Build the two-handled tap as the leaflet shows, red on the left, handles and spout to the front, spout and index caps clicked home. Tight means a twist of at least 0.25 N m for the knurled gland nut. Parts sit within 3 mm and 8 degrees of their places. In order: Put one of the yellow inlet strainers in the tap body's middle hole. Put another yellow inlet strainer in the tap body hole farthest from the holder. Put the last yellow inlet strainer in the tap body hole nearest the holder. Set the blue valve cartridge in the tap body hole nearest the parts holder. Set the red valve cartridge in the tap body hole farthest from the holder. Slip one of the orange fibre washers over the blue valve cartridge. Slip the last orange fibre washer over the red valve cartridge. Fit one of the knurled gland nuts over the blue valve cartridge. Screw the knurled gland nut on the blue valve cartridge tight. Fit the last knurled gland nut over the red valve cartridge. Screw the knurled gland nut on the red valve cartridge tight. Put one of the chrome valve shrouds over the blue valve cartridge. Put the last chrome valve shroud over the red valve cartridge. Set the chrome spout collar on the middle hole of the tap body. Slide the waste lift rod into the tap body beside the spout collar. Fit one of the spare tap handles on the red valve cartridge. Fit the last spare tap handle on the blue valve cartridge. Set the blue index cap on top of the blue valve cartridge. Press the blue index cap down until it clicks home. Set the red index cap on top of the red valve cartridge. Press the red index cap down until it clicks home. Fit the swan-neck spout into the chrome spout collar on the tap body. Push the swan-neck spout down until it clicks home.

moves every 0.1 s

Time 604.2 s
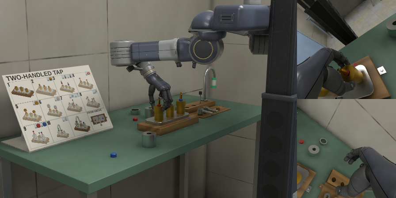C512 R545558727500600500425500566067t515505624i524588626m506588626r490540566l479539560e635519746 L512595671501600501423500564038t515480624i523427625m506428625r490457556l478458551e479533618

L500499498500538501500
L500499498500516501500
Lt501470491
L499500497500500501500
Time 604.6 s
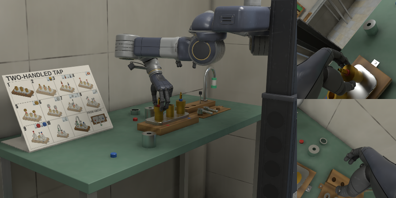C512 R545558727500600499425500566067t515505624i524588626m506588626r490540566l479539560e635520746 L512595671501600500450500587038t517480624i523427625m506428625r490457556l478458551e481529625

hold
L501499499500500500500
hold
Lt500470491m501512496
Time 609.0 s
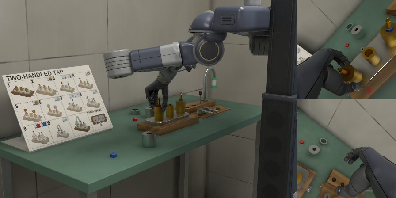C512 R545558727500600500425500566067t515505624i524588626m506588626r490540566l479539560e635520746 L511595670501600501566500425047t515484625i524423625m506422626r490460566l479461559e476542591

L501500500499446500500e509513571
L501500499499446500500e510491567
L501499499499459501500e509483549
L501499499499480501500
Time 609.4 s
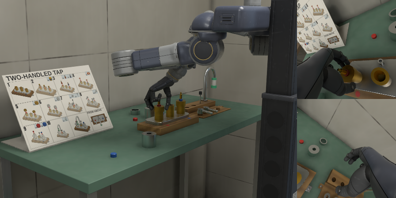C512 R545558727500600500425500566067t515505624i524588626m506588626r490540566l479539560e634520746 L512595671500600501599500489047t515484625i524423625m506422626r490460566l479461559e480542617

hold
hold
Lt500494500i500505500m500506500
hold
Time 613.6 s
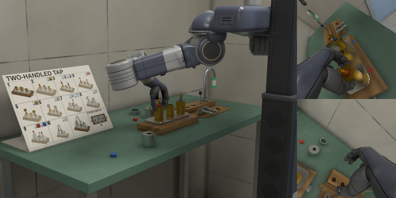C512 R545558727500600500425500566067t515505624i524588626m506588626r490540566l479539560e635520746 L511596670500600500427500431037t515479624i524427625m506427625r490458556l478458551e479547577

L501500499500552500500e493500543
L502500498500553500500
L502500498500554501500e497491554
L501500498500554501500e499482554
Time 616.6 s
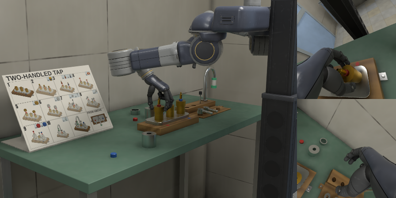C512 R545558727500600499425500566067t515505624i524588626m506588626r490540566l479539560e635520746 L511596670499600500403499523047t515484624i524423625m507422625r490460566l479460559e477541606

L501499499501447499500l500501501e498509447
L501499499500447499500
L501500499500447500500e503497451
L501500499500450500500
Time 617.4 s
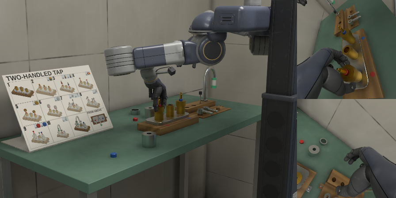C512 R545558727500600500425500566067t515505624i524588626m506588626r490540566l479539560e635520746 L511596670499600500466500406047t515484624i524423625m507422625r490460566l478461560e478534573

L501500499500466499500
L501499500500465499500
L501500500500464500500
L500499500500459501500
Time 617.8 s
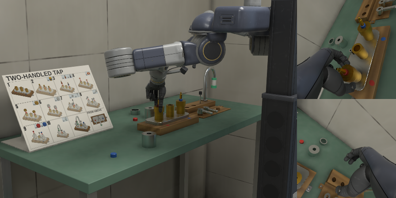C512 R545558727500600500425500566067t515505624i524588626m506588626r490540566l479539560e635520746 L512596670501600500519500402047t515484624i524423625m507422625r490460566l478461560e478539575

L499499501500453501500e498530544
L499499501500448500500
L500499500500446500500e507527567
L501500499499448501500e509511569
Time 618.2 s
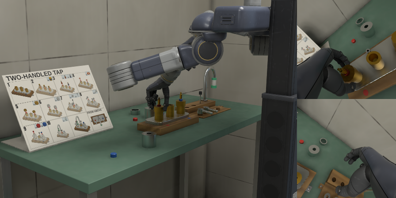C512 R545558727500600500425500566067t515505624i524588626m506588626r490540566l479539560e634520746 L511595670501600501581499442047t515484624i524423625m507422625r490460566l478461560e479552598

L501500499499451501500e508489564
L501500499499460501500e504472550
L500499499499478500500
L500499499e501492508
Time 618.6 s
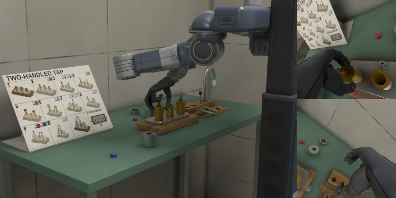C512 R545558727500600499425500566067t515505624i524588626m506588626r490540566l479539560e635520746 L512596670500600500600500494047t515484624i524423625m507422625r490460566l478461560e481546618

hold
Lt500495500i500505500m500505500
hold
Lt500495500i500505500
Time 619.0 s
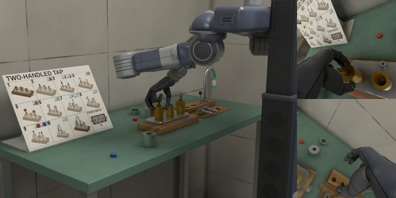C512 R545558727500600500425500566067t515505624i524588626m506588626r490540566l479539560e635520746 L512596670500600500600500495042t515482625i524425625m507425625r490460566l478461560e481545618

Lt500498500i500501500m500501500
Lt501486498i499506499m499505499r500500498l501499498
Lt502476494i499512498m499510497r500500497
L501499499500508501500t503471492i498515497m499513496l501500497e496490496
L500499500501528501500r500500497l501500497e488475478
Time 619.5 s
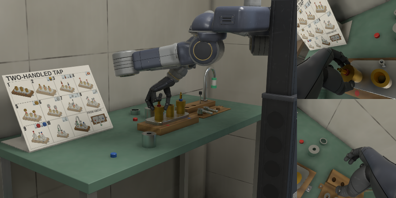C512 R545558727500600500425500566067t515505624i524588626m506588626r490540566l479539560e635520746 L512596670500600500599500484038t514479624i523426626m506426625r490460563l479461557e480543618

L500500500501544500500t503472492i498517496m500515496r500500497
L500500499500550500500l500500498e486472445
L500499499500551500500m500514496r500500497l500500498
L501500499500551500500e498472438
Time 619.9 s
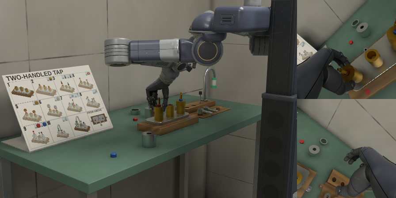C512 R545558727500600500425500566067t515505624i524588626m506588626r490540566l479539560e635520746 L511596670500600500561500421038t515480625i523426625m506427625r490460560l479460554e475531596

L502500499500548500500t502471491m500513496r500499497l500499498
L502500499500540499500e505469466
L502500499500533499500
L502500499500530499500r500499498l500499498e505470491
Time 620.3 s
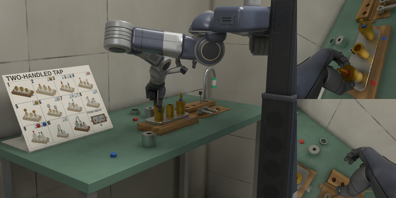C512 R545558727500600500425500566067t515505624i524588626m506588626r490540566l479539560e635520746 L511596670499600499506499400037t515479624i523426625m506427625r490459558l479460553e477517581

L502500499500527499500e503482494
L501500499500525499500e501499495
L501500499500524500500r499499499l500499499
L501500499500524500500
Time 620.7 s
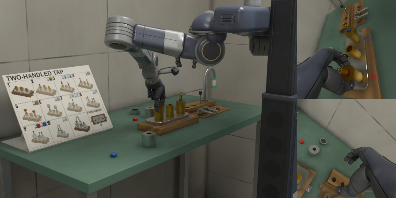C512 R545558727500600500425500566067t515505624i524588626m506588626r490540566l479539560e635520746 L511596670499600500469500405037t515479624i523426625m506427625r490458556l478458551e478514579

L501500499500529500500
L502500498500534500500
L502500498500537500500e496533512
L502500499500543500500
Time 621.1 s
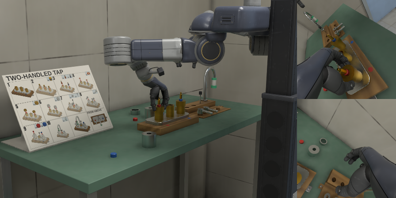C512 R545558727500600500425500566067t515505624i524588626m506588626r490540566l479539560e635520746 L511596671500600500425500434037t514479624i523426625m506427625r490458556l478458551e476529580

L502500498500549500500e496519538
L501500498500551500500
L501500498500550501500e500503549
L502500498500544501500
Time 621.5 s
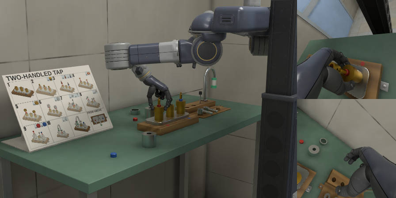C512 R545558727500600500425500566067t515505624i524588626m506588626r490540566l479539560e635520746 L511596671500600501400500502038t515480624i523426625m506427625r490458556l478458551e475534597

L501500498499538501500
L501500497499536501500e506496536
L501500497500536501500t499471491r500499500
L500500497500536501500e508494531
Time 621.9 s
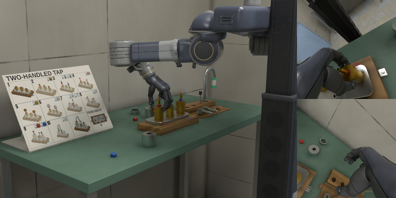C512 R545558727500600500425500566067t515505624i524588626m506588626r490540566l479539560e635520746 L512596671501600501415500553037t519480624i523427625m505429625r490457556l478458551e477534613

L500500497499533501500t495470491m501511496
L500499497499521501500
Lt491471491
hold
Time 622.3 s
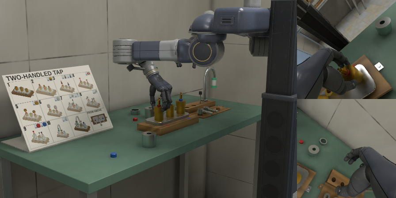C512 R545558727500600500425500566067t515505624i524588626m506588626r490540566l479539560e635520746 L512596671501600500431501572036t521480624i523427625m505430625r490457556l478458551e479533620

Lt489471491
L500499498500500500500
Lt488470490
hold
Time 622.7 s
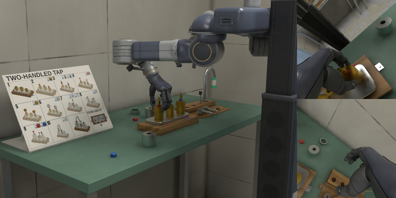C512 R545558727500600500425500566067t515505624i524588626m506588626r490540566l479539560e635520746 L512596671501600500430501571037t521480624i523427625m505429625r490457556l478458551e479533620

Lt487471490i500515496m502510496
L501499499500500500500
hold
L500499498
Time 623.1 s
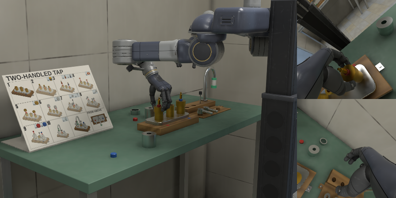C512 R545558727500600500425500566067t515505624i524588626m506588626r490540566l479539560e635520746 L512596671502600500429501570037t517480624i524427625m506429625r490457556l478458551e479533620

hold
Lt493472492i499514497
Lt495486497i499507499m500505498
Lt500501500i500499500m500500501
Lt500502500i500498500m500498500
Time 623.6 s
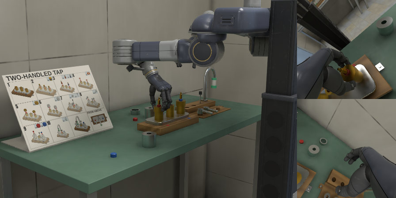C512 R545558727500600500425500566067t515505624i524588626m506588626r490540566l479539560e635520746 L512596671502600500429501570039t517481624i524426625m505428625r490457556l478458551e479533620

Lt499503500i500497500m500497500
Lt499503500i500496500m500496500
Li500498500m500497500
hold
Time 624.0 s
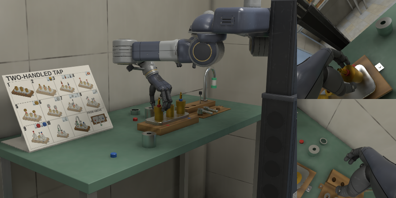C512 R545558727500600500425500566067t515505624i524588626m506588626r490540566l479539560e635520746 L512596671502600500430501571047t517485624i524423625m506424625r490457556l478458551e479533620

Lt499500500m500498500r500500503l500501501
R494506498500498500500 L500491498500502501500m501499500r500501504l501502505
R485516497500496500500 L500478497500502502500i499499500m501498500r500502507l500502504e500484500
R475526496501494500500 L498477489500493501500t499508500i499491500m500490500r500501504l501502506e495480486
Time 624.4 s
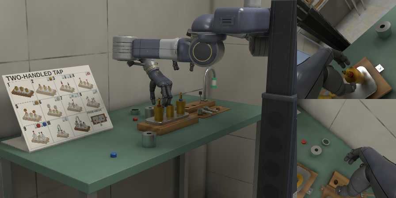C512 R541563727500600500422501562067t515505624i524588626m506588626r490540566l479539560e632522746 L512590670500600500430500571048t516485624i524422625m506422625r490459561l478460555e479530620

R468534496501492500500 L495487476500479500500t499510500i499489500m500489500r500500503e488490460
R463537495500491500500 L493499466501469500500i500491500r500500502l501501504e487499444
R462538494500491501500 L493507462501466500500r500500502
R463539495500491501500e472523500 L493511461500465499500e496506431
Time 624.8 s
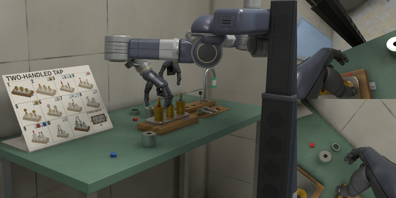C512 R524580725501600499414501551067t515505624i524588626m506588626r490540566l479539560e619531748 L509590655499600501405499532068t515495624i524412625m506412625r490459564l479461559e475528597

R464538496501491501500e469519497 L493511462500464499500r500501501e504504430
R464539496501491501500e471520496 L494512462500464500500r500501501e511504429
R464539496500491501500e469522493 L494512461500465500500e519505430
R469533497500493501500e474518493 L493511462500465500500r500500501e528503432
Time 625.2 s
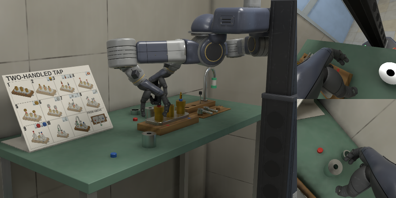C512 R508597723501600500408501539067t515505624i524588626m506588626r490540566l479539560e606539746 L506596639500600500403500477068t515495624i524412625m506412625r490460565l479461559e480529566

R476526498500494501500 L493511462500464500500r500500501e535501436
R485515498500496501500 L493511462500465500500e542499440
R495506499 L494511462500465500500e548500446
L495510467500469500500e546498458
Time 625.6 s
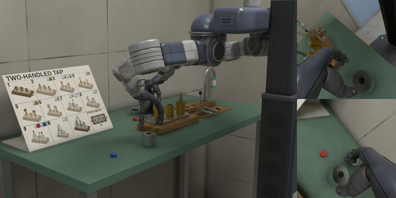C512 R502603723500600500406500535067t515505624i524588626m506588626r490540566l479539560e600543744 L502601622500600500428500430068t515495624i524412625m506412625r490460566l479461559e499529538

L496508475500476500500
L497505485500485500500
L499502494
hold
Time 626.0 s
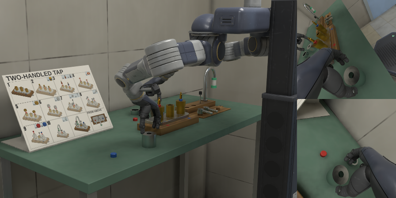C512 R502603723500600500406500535067t515505624i524588626m506588626r490540566l479539560e600543744 L501603616500600501443501418068t515495624i524412625m506412625r490460566l479461559e511529529

L501499500
hold
hold
hold
R502498500 L502499500
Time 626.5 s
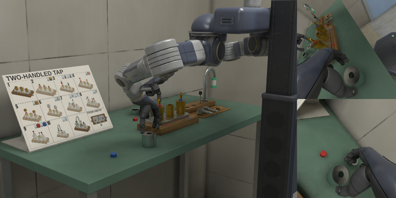C512 R502603723500600500406500535067t515505624i524588626m506588626r490540566l479539560e600543744 L501603616500600500442500418068t515495624i524412625m506412625r490460566l479461559e511529529

hold
hold
R501501500
R501507500
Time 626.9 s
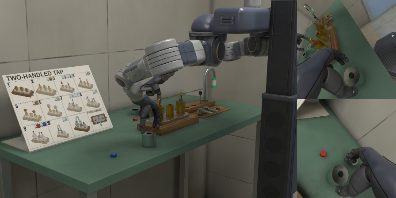C512 R503603723500600500406500535067t515505624i524588626m506588626r490540566l479539560e601543744 L501603617500600500442500418068t515495624i524412625m506412625r490460566l479461559e511529529

R502513499t500505500i500496500m500496500
R502515500t500506500m500495500
R502514500i500496500m500495500
R501508500t500505500i500495500m500495500
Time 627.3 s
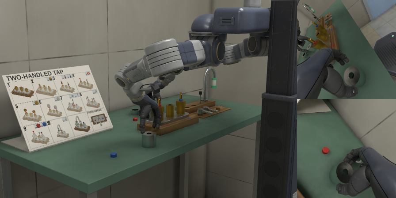C512 R503610723500600500406500535058t515510624i524584626m506583626r490540566l479539560e601547743 L501603617500600500442500418068t515495624i524412625m506412625r490460566l479461559e511529529

Rt500504500m500495500
R501500500t500504500i500495500m500495500
Rt500504500i500495500m500494500
Rt500499500i500495500m500499500
Rt500501500i499499500m500499499
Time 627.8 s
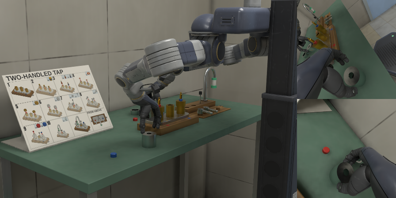C512 R503610723500600500406500535050t515513624i524578626m506578626r490540566l479539560e601548743 L501603616500600500442500418068t515495624i524412625m506412625r490460566l479461559e511529529

Rt501510499i499497499m500496498r500500499l500500499
Rt501519498i499494499m500492498r500500497l500500497
R501497499t502524496i499490498m500490497
R502486499t501522497r500500497
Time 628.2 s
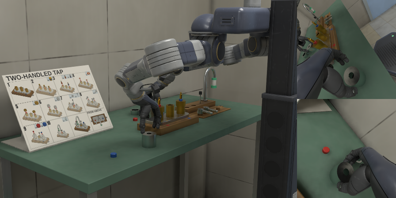C512 R503610723500600500406500535047t515515624i524578625m506578625r490540564l479540558e601548743 L501603617500600500442500418068t515495624i524412625m506412625r490460566l479461559e511529529

R505474497t501522496i499488499m500488498r500500497l501500498e502485504
R514465492l501501498e507480506
R521460486r500500497l501501498e511480506
R526460483i499489498m500488497r500500497l500500498e513481505
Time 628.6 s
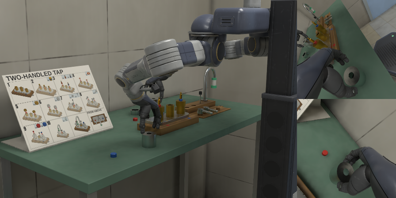C512 R507598720500600500406500535047t515515624i524578626m506577626r490540561l479540555e604540746 L501603617500600500442500418068t515495624i524412625m506412625r490460566l479461559e511529529

R528460482e515480505
R529460482r500501497l500500498e512478503
R529460481e512477503
R530462480e512479501
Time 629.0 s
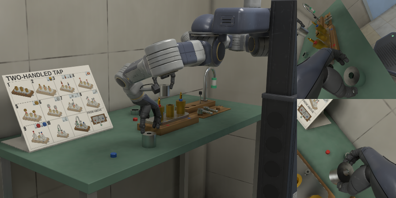C512 R519580712500600500406500535047t515515624i524578625m506577626r491540558l479540553e611531747 L501603617500600500442500418068t515495624i524412625m506412625r490460566l479461559e511529529

R532466479r499501499l500501498e513480501
R535475477
R535487477 L501500500
R524504484r500501499l500501499
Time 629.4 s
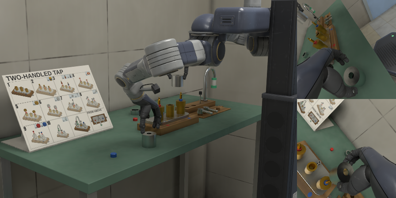C512 R533568703499600500406499535047t515515624i524578625m506577626r490541557l478541551e616524748 L501603616500600500442500418068t515495624i524412625m506412625r490460566l479461559e511529529

R511516493
R503514498
hold
hold
